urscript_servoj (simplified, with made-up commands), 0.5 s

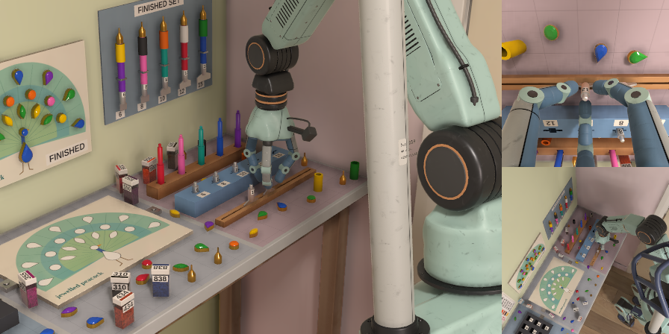R joints -1 22 111 -1 37 -74, 434 9 45, 0 -1 -100, 23 97 -1, 23, tips 0 -19 146, 17 10 146, -17 9 146. Torso joints 209. Camera -739 886 733, 74 -53 -41, -57 -82 2
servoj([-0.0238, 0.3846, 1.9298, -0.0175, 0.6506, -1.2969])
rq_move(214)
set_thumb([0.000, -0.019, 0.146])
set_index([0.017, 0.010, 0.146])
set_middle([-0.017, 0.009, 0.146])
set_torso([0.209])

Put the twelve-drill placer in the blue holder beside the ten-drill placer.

servoj([-0.0246, 0.3864, 1.9264, -0.0177, 0.6523, -1.2959])
rq_move(243)
set_thumb([0.000, -0.012, 0.146])
set_index([0.010, 0.006, 0.146])
set_middle([-0.010, 0.006, 0.146])
